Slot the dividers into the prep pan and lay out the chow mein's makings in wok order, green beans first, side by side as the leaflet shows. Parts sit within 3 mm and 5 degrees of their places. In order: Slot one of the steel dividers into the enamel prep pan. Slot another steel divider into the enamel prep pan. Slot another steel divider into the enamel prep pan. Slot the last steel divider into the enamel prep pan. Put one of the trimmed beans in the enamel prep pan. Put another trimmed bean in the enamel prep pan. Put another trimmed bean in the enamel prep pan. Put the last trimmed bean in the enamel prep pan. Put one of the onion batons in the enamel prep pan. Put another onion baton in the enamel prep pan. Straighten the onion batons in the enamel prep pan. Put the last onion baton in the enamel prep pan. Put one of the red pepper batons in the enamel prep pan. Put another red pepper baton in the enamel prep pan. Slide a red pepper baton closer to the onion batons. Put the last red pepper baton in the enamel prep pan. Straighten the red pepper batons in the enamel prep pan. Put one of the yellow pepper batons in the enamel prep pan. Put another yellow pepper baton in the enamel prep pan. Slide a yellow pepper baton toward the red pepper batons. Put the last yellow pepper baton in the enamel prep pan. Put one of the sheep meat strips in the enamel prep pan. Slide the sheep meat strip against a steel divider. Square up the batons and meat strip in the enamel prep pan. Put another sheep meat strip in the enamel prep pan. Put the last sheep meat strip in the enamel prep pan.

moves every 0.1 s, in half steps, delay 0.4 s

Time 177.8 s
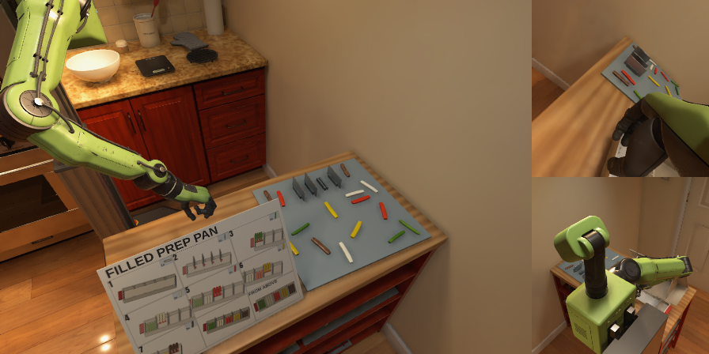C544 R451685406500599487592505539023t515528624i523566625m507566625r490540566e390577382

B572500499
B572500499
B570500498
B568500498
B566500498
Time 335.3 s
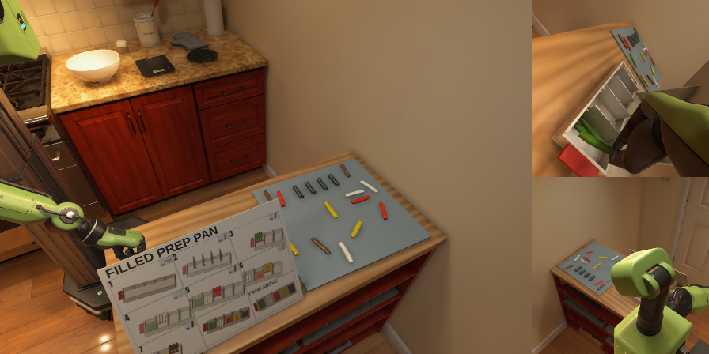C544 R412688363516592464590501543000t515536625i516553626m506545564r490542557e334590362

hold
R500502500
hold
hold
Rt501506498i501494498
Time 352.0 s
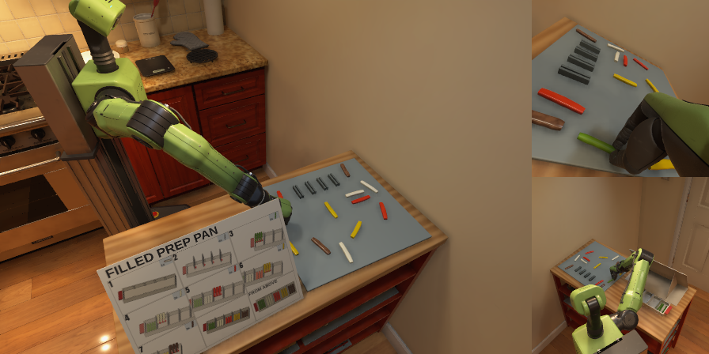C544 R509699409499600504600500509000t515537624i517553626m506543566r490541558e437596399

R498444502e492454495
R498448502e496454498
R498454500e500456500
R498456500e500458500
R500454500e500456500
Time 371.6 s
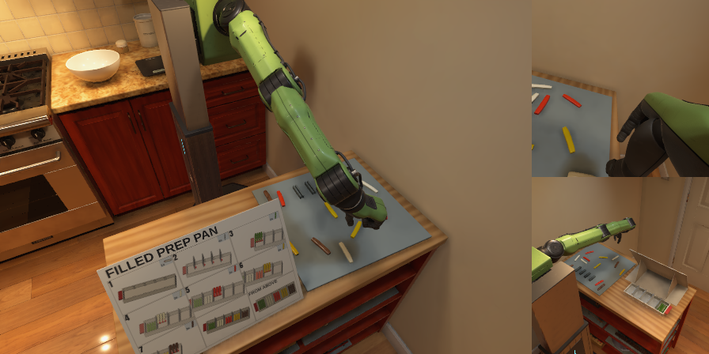C544 R561663377497599515600502507016t515525625i515569626m507543574r490540566e510598428

R500542498e500544500
R500542498e500544500
R502538500e502542500
R502530500e502540500
R500522500e502528500
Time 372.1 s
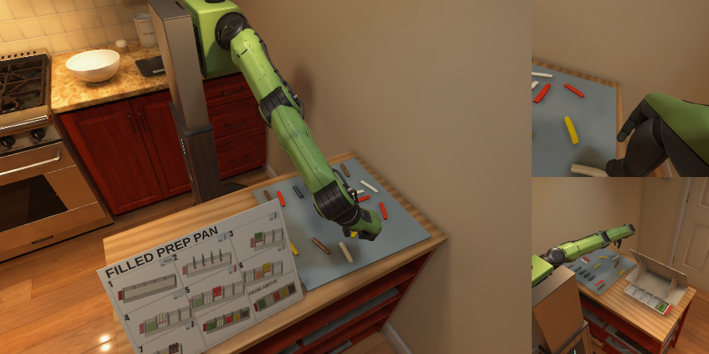C544 R561676377497599515600502507016t515525625i515569626m507543574r490540566e510611428

R498514500
R498504502
hold
hold
hold
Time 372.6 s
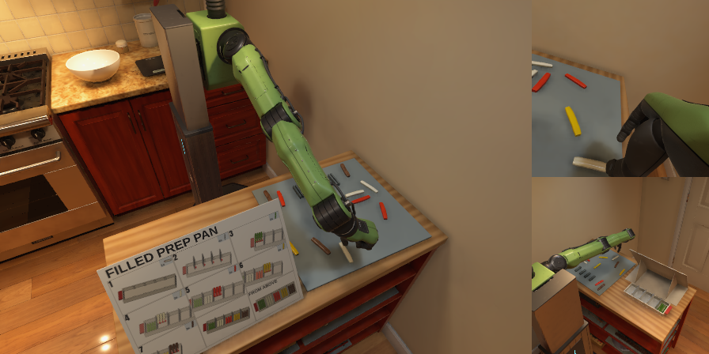C544 R561684376497599516600502507016t515525625i515569626m507543574r490540566e511619428

R502512500498500500500
R502524498494500497500
R500538496492502497500
R502550498490502497500
R502552498488500497500
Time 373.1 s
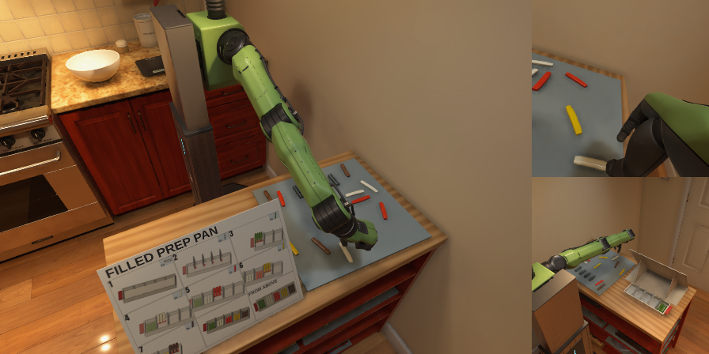C544 R561685377497599515600502507016t515525625i515569626m507543574r490540566e510619428

R500548500488500497500
R500536500490500499500
R500524500494500499500
R500512500
hold
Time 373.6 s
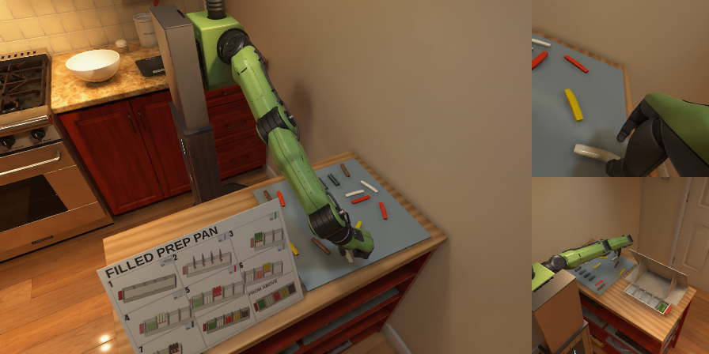C544 R561698376500600506600500506016t515525625i515569626m507543574r490540566e507622427

R500502500
hold
Rt500506500i500495500
R498502500500502500500t500507500i500494500
R496502500500504502500i500493500
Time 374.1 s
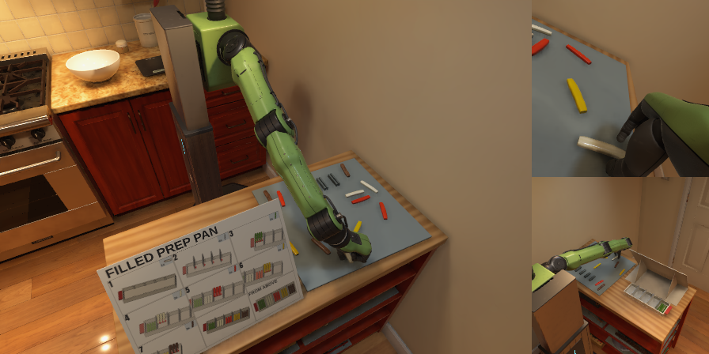C544 R561701376500600503600500506016t515524625i515568626m507543574r490540566e506624427

R496504500500504502500t500506500i501492500
Rt500505500i501493500
Rt500505499i501492499
R498504500502500500500t500506500i501491499
Rt500503500
Rt500504499i501494498r500500499
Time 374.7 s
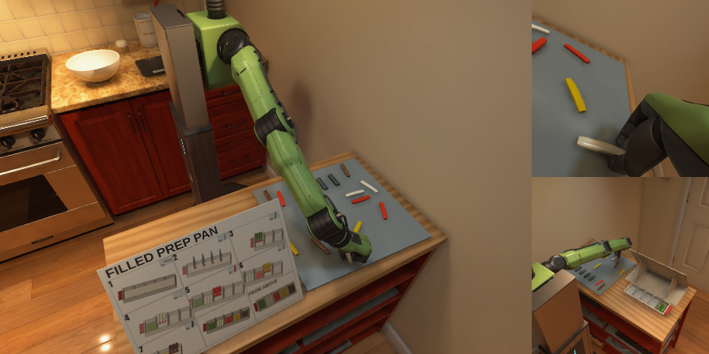C544 R561701376500600503600500504005t515532625i515562626m507543574r490540566e506623427

Rt500508497i501491496m500500497r500500497
hold
Rt501510497i502489497m500500497r500500497
Rm500500497r500500497
hold
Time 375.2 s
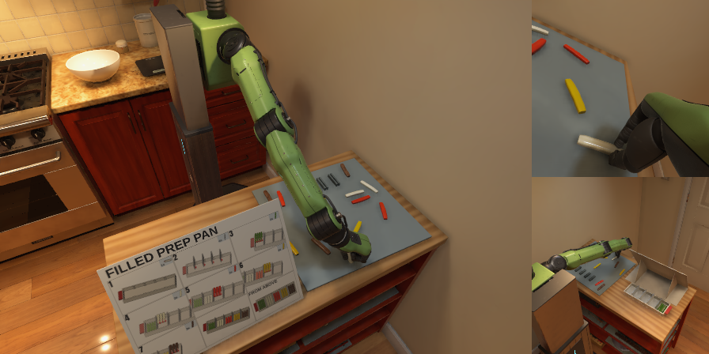C544 R561701376500600504600500504000t515535625i516557626m507543574r490540566e506623427

Rm500500497r500500497
hold
Rm500500497r500501498
hold
hold
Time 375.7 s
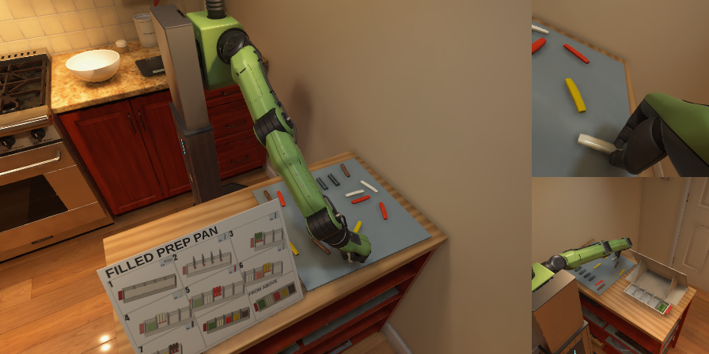C544 R561701376500600503600500504000t515536625i516556626m507544568r490540560e506623427

R498502502m500501498r500501499
R498494502e500492500
R500482500e500480500
R500468502e500468500
R500456502e500458500
R500448502e502454500
R500446502e504454500
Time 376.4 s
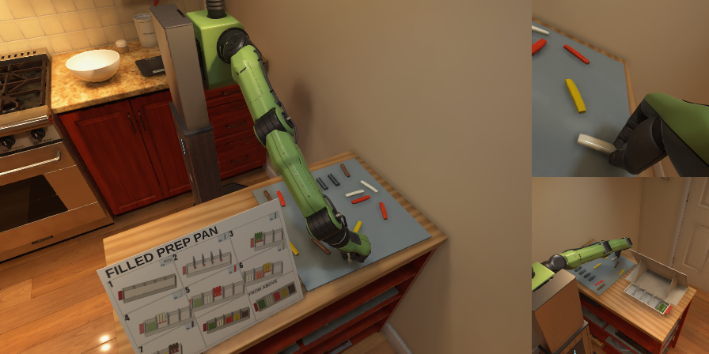C544 R561700375500600504600500504000t516536625i516556626m507545565r490542558e506622427

R500448502e502454500
R498452502e502456500
R498454502e500456500
R498456502e500456500
R500454502e500456500
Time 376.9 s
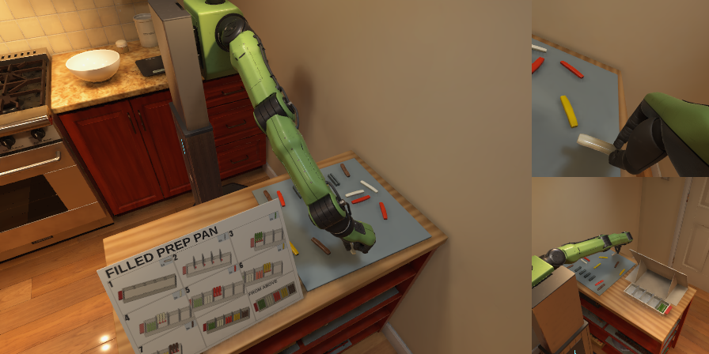C544 R561686375500600505600500504000t516536625i516556626m507545564r490542558e506609427

R500454502e500456500
R500454502e500456500
R498454502e500456500
R498454502e500456500
R500454502e500456500
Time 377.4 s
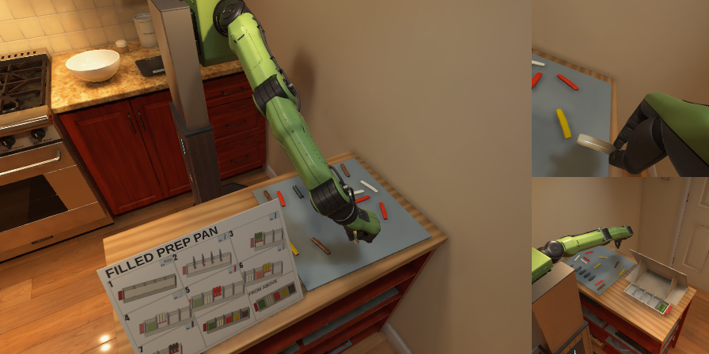C544 R561673375500600505600500504000t516536625i516556626m507545564r490542558e507596427

R500454504e500456500
R500456504e500456500
R498456502e500456500
R498460502e498458500
R500468502e498462500
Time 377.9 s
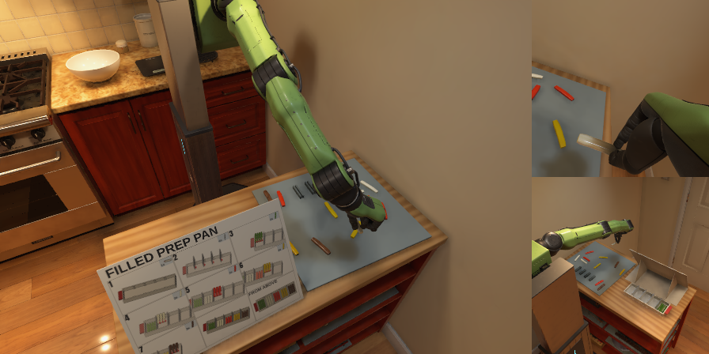C544 R561660375500600505600500504000t516536625i516556626m507545564r490542558e506584427

R500480502e498476500
hold
hold
hold
hold
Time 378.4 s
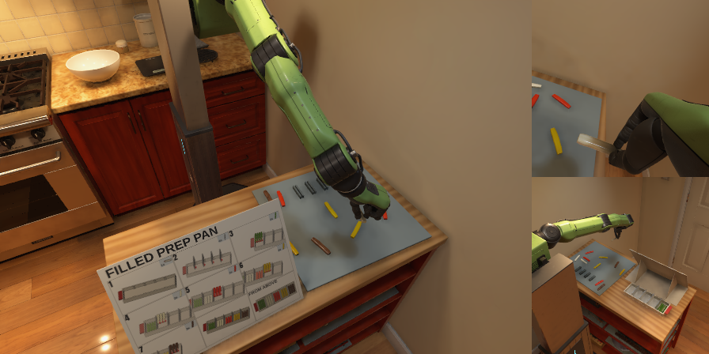C544 R561651376500600504600500504000t516536625i516556626m507545564r490542558e506573427

hold
R505500509498496502500
R510504517498490504500
R517508528498484504500
R522512539495480506500
R527518549491474509500
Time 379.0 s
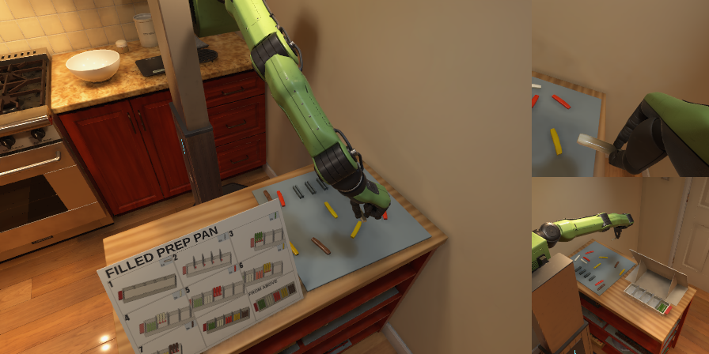C544 R561651376500600504600500504000t516536625i516556626m507545564r490542558e506573427

R528524559489470511500
R530530570491468507500
R529532580494468503500
R529534584494470499500
R528534588492472497500
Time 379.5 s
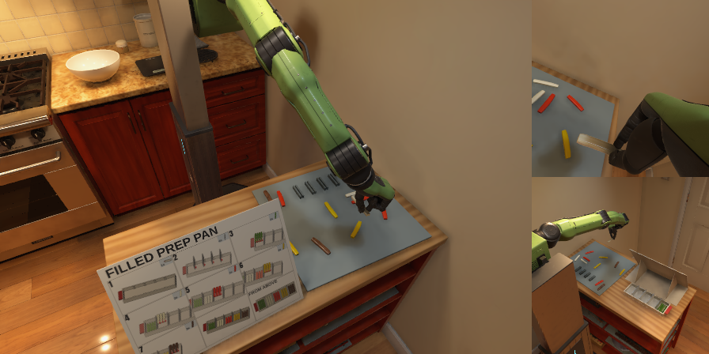C544 R566655386493600498597507523000t516536625i516556626m507545564r490542558e511568428

R526536589491474495500
R523536585485478492500
R519532563477486491500
R514524540471492493500
R509518527469496492500
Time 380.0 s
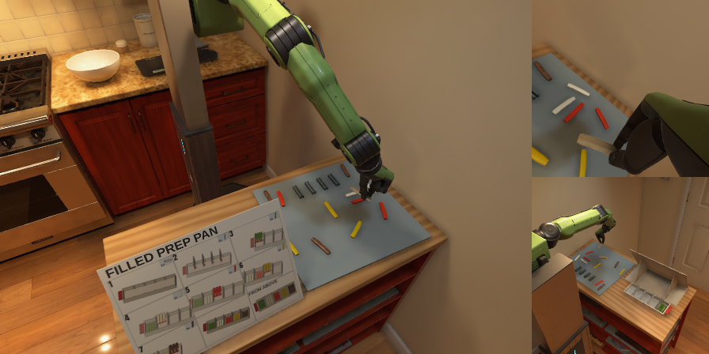C544 R574665408494599488586511549000t516536625i516556626m507545564r490542558e516564429

R506512523469498492500
R504508523468498494500
R497502524468498494500
R493498525473502491500
R493494527483508488500
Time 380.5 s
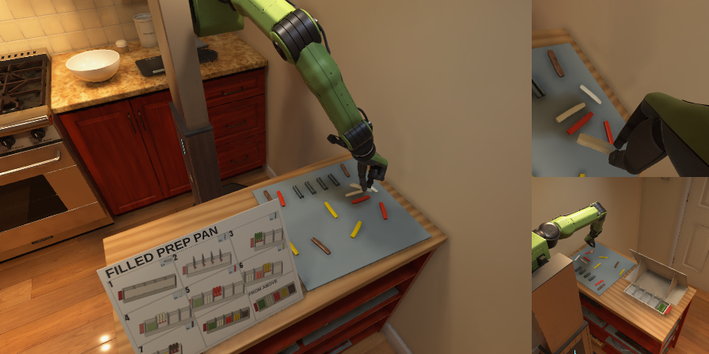C544 R579672420503593464582519554000t516536625i516556626m507545564r490542558e519562430

R497500530502514484500
R501508530516518482500
R504514535522518482500
R506516539520518484500
R506516539515516488500t502510497i501491497r500501499
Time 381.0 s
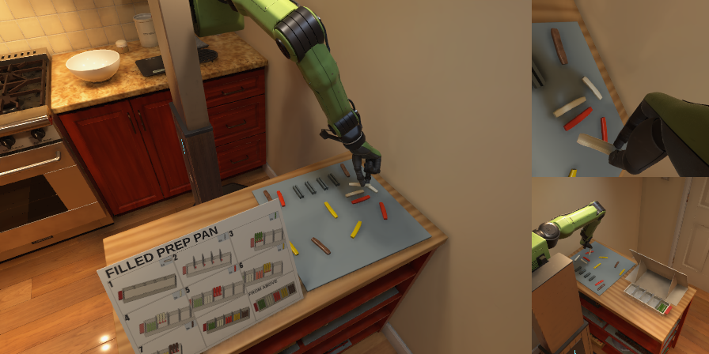C544 R578672427508582444586523546000t516536625i516556626m507545564r490542558e516564429

R506514535511514489500
R505510527507512493500
R504508521507508495500
hold
R502500504
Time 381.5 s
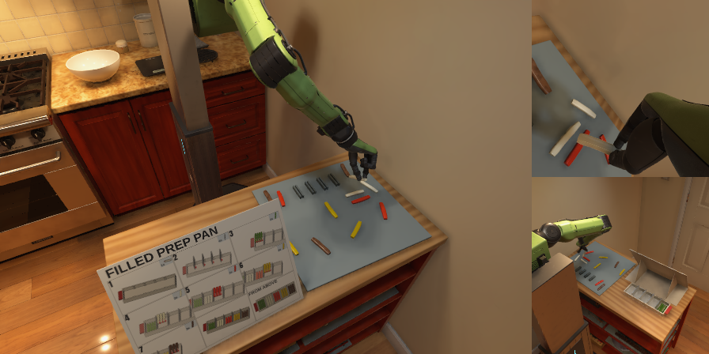C544 R579676437512589457594504533000t516536625i516556626m507545564r490542557e503580428

hold
hold
R500500500t499509497
B497500500
B490500500
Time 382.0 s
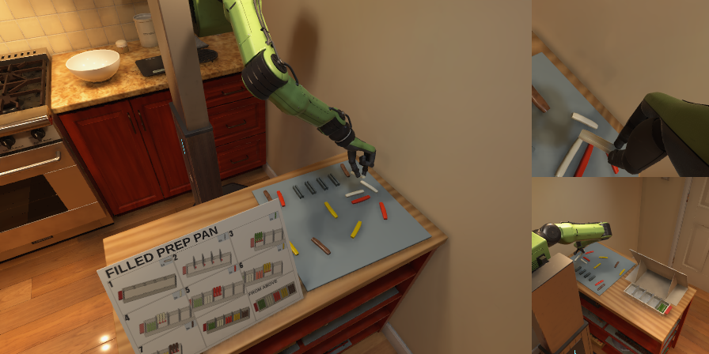C544 R580677441513591459596499529000t517536625i516556626m507545564r490543557e501584429

B483500500
B477500500
B470500500
B464500500
B458500500
B453500500
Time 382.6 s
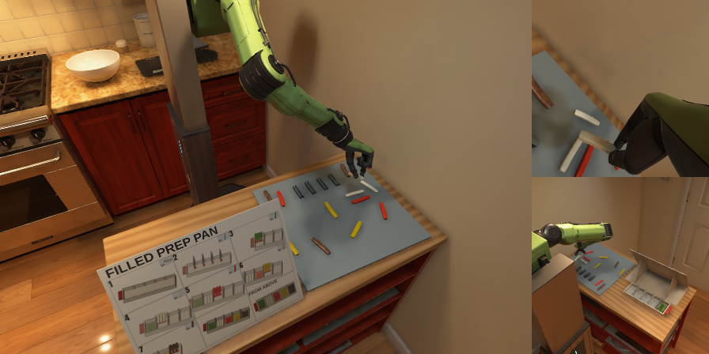C544 R576677438513591459596500529000t516536624i516556626m507545564r490543557e495584426

B448500500
B444500500
B439500501
B436500501
B433500501
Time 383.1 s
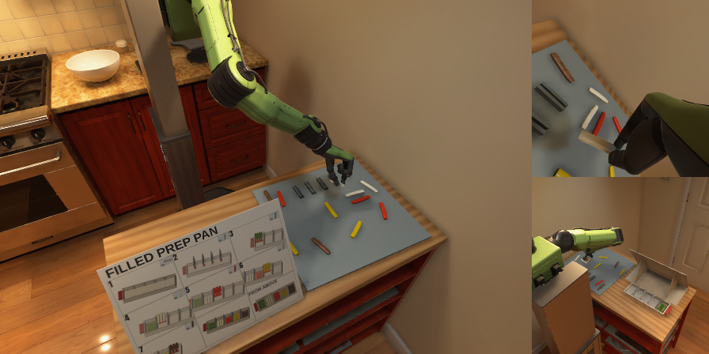C544 R555677429513591459596500529000t516536624i516556626m507545564r490543557e473584416

B431500500
B429500500
B428500500
B428500501
B429500501
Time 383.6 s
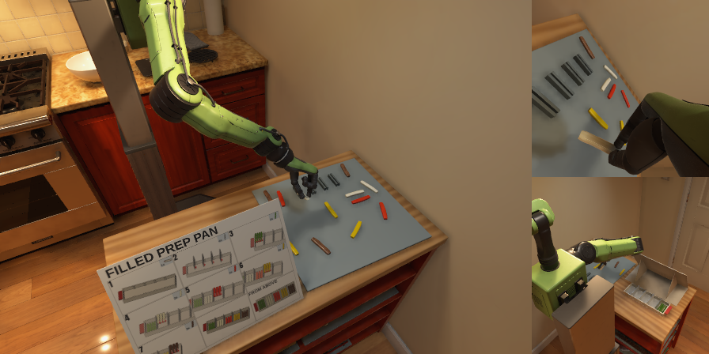C544 R524677414513591459596499529000t516536624i516556626m507545564r490543557e441584401

B430500500
B431500500
B434500501
B437500501
B440500500
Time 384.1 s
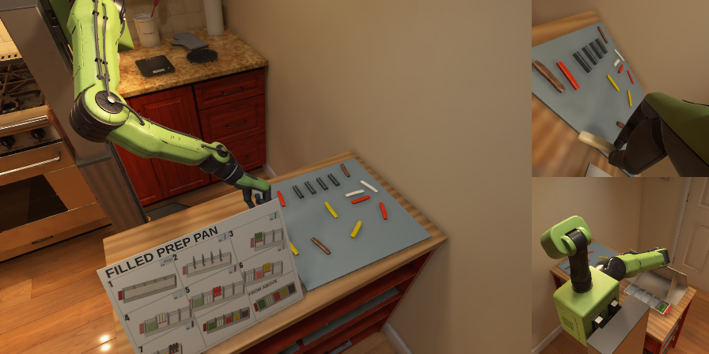C544 R488677397513591460596499529000t516536624i516556626m507545564r490543557e406584384

B444500500
B449500500
B454500500
Rt499509498i502490497 B460500500
B466500501
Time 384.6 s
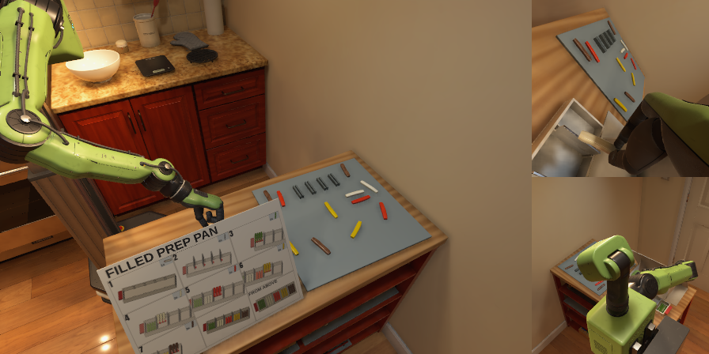C544 R460677384513591460596499529000t516536624i516556626m507545564r490543557e380584372

B472500501
B478500500
B485500500
B492500500
hold
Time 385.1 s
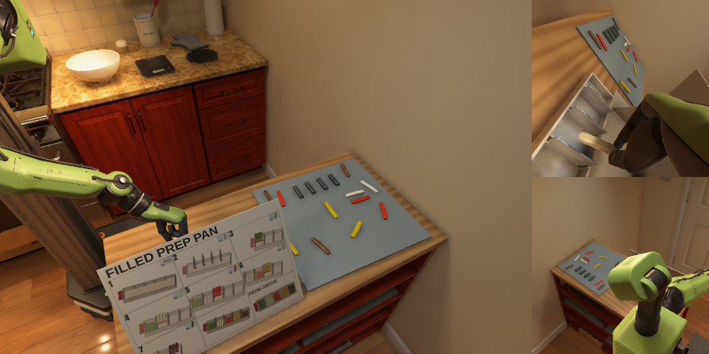C544 R436677373513591460596499529000t516536625i516556626m507545564r490543557e356584360

hold
hold
hold
hold
R498496500
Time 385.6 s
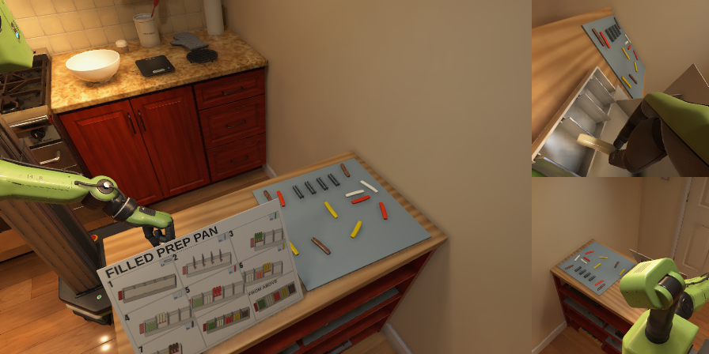C544 R431677370513591460596499529000t516536625i516556627m507545564r490543557e352584359

R500484500e500484500
R502468502e498468500
R500454502e504452498
R498450500e506446497
R498456500e500456500
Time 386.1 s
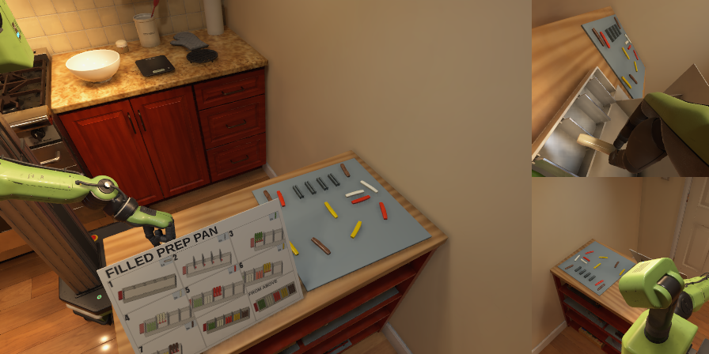C544 R431677370513591460596499529000t516536625i516556627m507545564r490543557e352584358

R500468500e492476503
R500486500e492492503
hold
hold
hold
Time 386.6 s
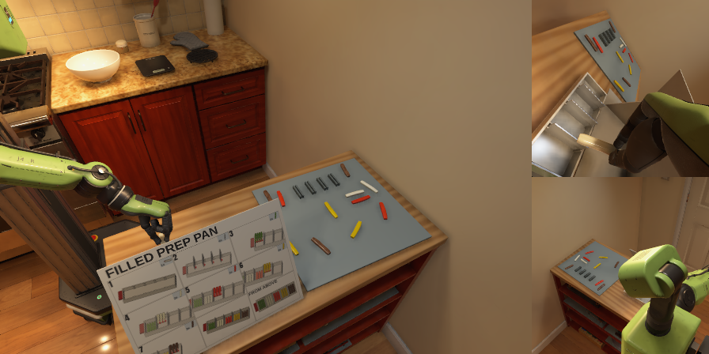C544 R432666370513591460596500529000t516536625i516556627m507545564r490543557e353572358

hold
R500508498
R499518494502498498500
R499532492502496498500
R499546492504496496500
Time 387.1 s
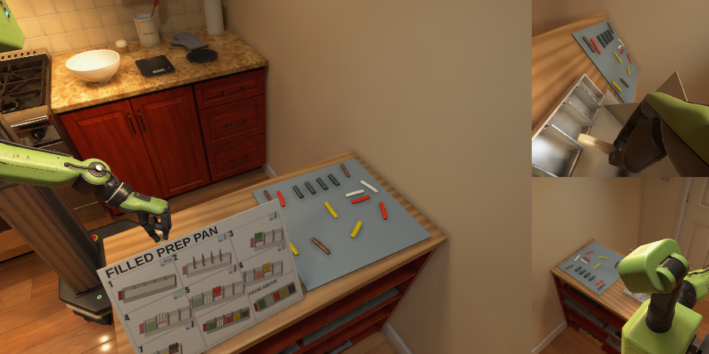C544 R432664370513591460596499529000t516536625i516556627m507545564r490543557e352571359

R496562500506494497500
R493572509505492494500
R494572513502494496500
R496566514502496496500t501510497
R497556510
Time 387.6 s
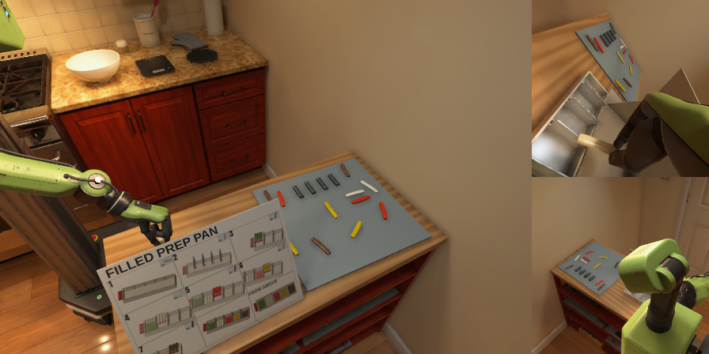C544 R431673369516591462595497532000t516536625i516556627m507545564r490543557e346584364

R499546506
R500532504498500500500
R500522502
hold
R500502502
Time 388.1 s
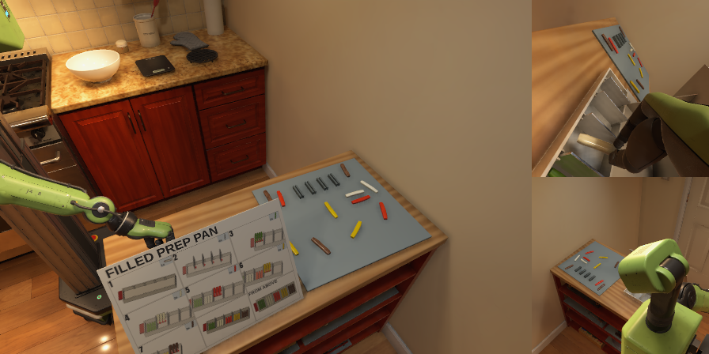C544 R430691372520592465593493536000t516536625i516556627m507545564r490543557e343600376

hold
hold
R500500500500502500500
R500502500498502502500
hold
hold
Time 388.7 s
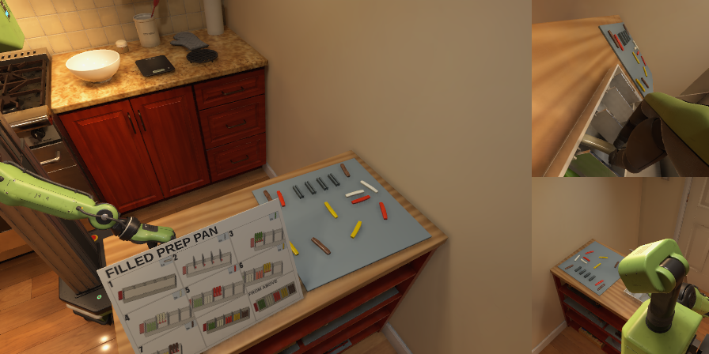C544 R430695372520591465593493536000t516536625i516556627m507545564r490543557e344603379

hold
Rt500505499i500495499
Rt499500500i500499500
Rt500498500i500501500
Rt500497500i500502500
Rt500496499i500504499
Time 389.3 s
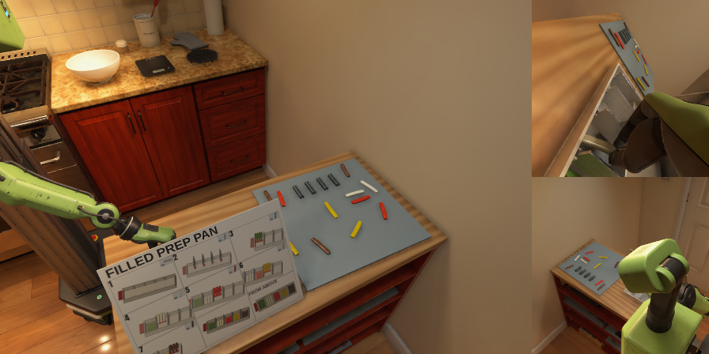C544 R430695372519591464593494535000t516536625i516556627m507545564r490543557e344603379

Ri499506499m500500502r500499502
Rt500499500i500503499m500499505r500499505
Rm500500504r500499505
Rt500501500m500501504r500499505
Rt499501500i499499500m500501503r500499504
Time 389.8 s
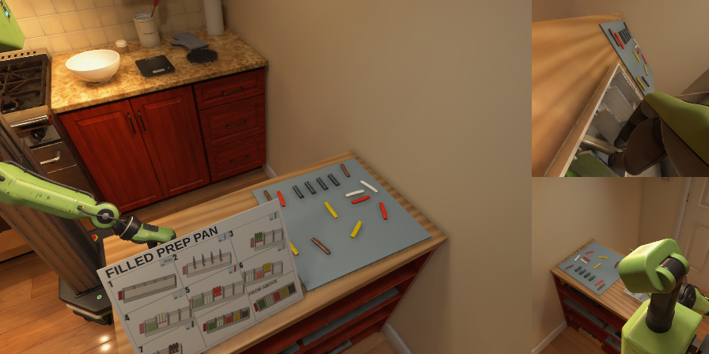C544 R430695372519591464593494535004t516532625i516559626m507545564r490543557e344603379

Rr500499504
Rm499500502
Rm499500502
R500492500t500492500i499508500
R500480498t500487500i499513500
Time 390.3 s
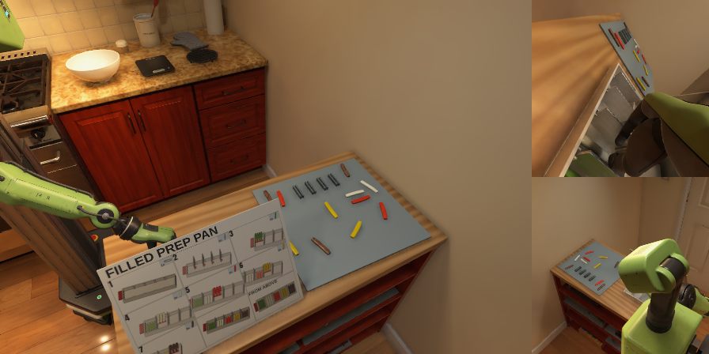C544 R430695372519591464594494535005t515533625i516561626m507545571r490541564e344603379

R502462498502500500500i500512500m500499501
R500444498502502500500
R502442498500510504500t500496500
R506454499499522506500m500499501
R506466497500532504500
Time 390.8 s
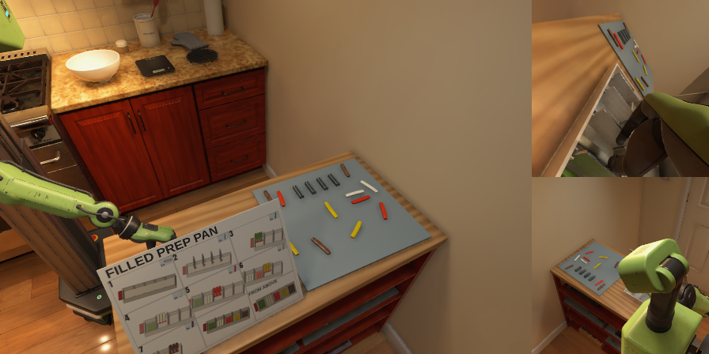C544 R430692372519591464594494535016t515525625i515569626m506545573r490540566e343600376

R507476495498536504500t501500500
R507482495496536504500
R504486496498536502500
R504484498498536502500
R502484498498536502500
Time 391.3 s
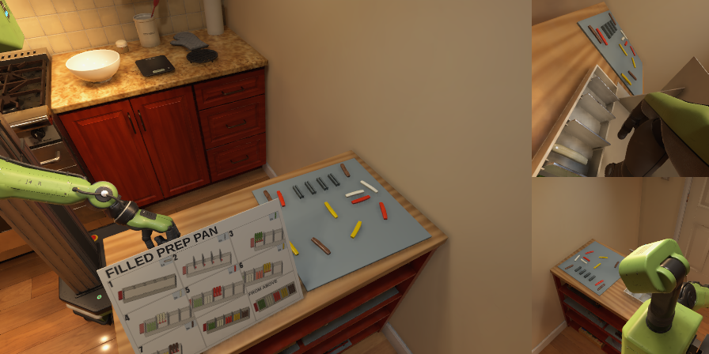C544 R431680371509592461599497517023t515520625i515573626m506543574r490540566e345593369

R502486498500536500500
R502486498500536500500
R500484500498536500500
R500484500498536500500
R500486500500536500500
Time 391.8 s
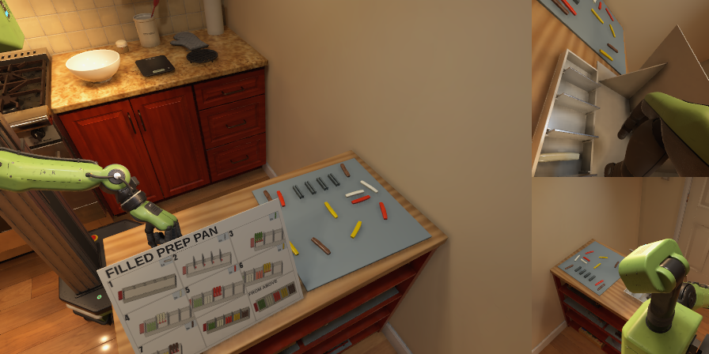C544 R431675370493591459598499482023t515520625i515573626m506543575r490540566e348596373

R498486500500536500500
R498486502498536500500
R496486502500536500500
R496484504498536500500
R496484504498536498500
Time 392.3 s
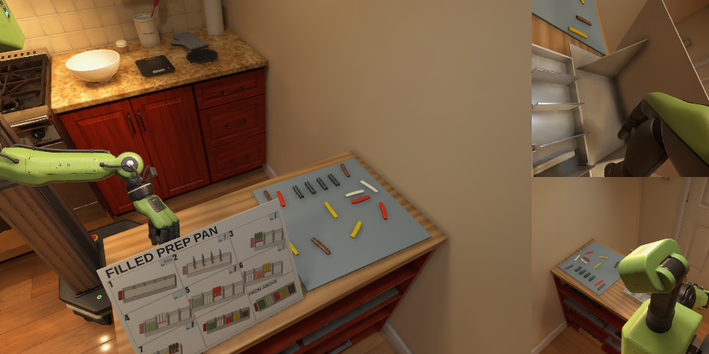C544 R431672370480591464586499450023t515520625i515573626m506543575r490540566e353600378

R495484506498534498500
R493486505498532500500
R493488505498528500500
R495488506498522498500
R496490504498518498500
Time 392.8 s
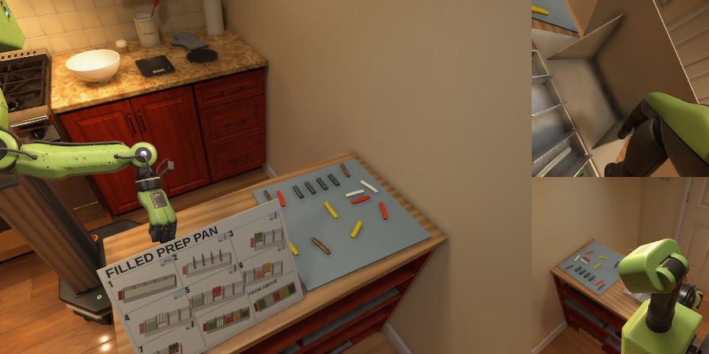C544 R429668371470591472564497423023t515520625i515573626m506543575r490540566e359603384

R496494502498514500500
R498496502
R500498502500502500500
hold
hold
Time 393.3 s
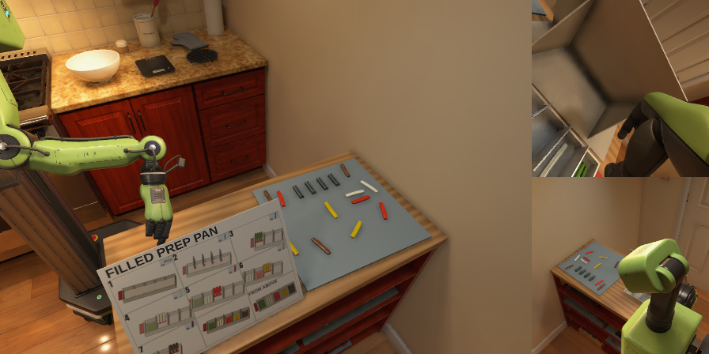C544 R428665373466591478545495411023t515520625i515573626m506543575r490540566e363604387

R500504500
R500516500e500516500
R500532500e500534500
R500544500e500544500
R500552500e500546502
R500552502e500546504
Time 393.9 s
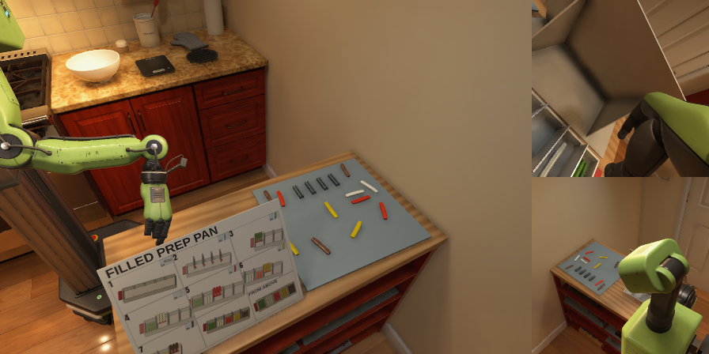C544 R428665373465591479544496410023t515520625i515573626m506543575r490540566e363605387

R500548502e500544502
R500544502e500544500
R500534502e500542498
R502520502e502528498
R502506500
